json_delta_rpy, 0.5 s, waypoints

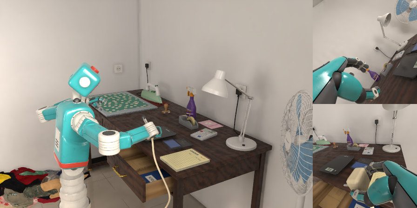R 351 -202 309, 0 85 -53, 100 0 0, 31, tips 9 10 82, 15 50 83, 3 51 83, -6 28 37, -14 27 34. L 289 300 317, 67 -32 -67, -61 28 -74, 37, tips 10 -8 82, 15 -54 83, 4 -54 83, -6 -27 44, -14 -26 39. Camera -281 -1344 832, 48 83 -28, 87 -50 0

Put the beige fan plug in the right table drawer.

{"right": {"position": {"x": -7.1, "y": 90.6, "z": -58.7}, "rotation": {"roll": -10.7, "pitch": 0.3, "yaw": 0.5}, "grip": 0.25, "thumb": {"thumb_x": 3.0, "thumb_y": 26.4, "thumb_z": -8.1}, "index": {"index_x": -0.9, "index_y": -12.8, "index_z": -2.8}, "middle": {"middle_x": 1.0, "middle_y": -12.9, "middle_z": -4.0}, "ring": {"ring_x": -0.1, "ring_y": -0.3, "ring_z": 0.2}, "little": {"little_x": 0.2, "little_y": 0.0, "little_z": 0.0}}, "left": {"position": {"x": -0.2, "y": -0.1, "z": 0.0}, "thumb": {"thumb_x": -0.1, "thumb_y": 0.0, "thumb_z": 0.0}, "index": {"index_x": 0.0, "index_y": -0.5, "index_z": 0.2}, "middle": {"middle_x": 0.0, "middle_y": 0.1, "middle_z": 0.1}, "ring": {"ring_x": -0.7, "ring_y": 0.0, "ring_z": 0.1}, "little": {"little_x": 0.1, "little_y": 0.0, "little_z": 0.1}}}
